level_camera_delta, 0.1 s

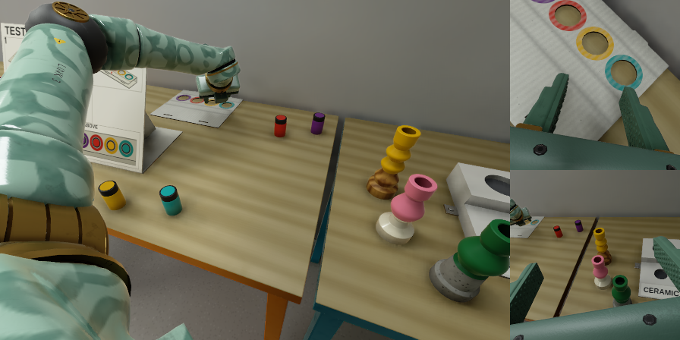R 275 12 31, 3 31 95, 100 -4 -1, 110. L -122 333 721, -21 70 68, 95 -1 30, 52. Base. Head 49 41. Camera 393, 0 66 75, 100 0 0

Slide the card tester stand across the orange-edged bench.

R500500500 L496514498 B500500500
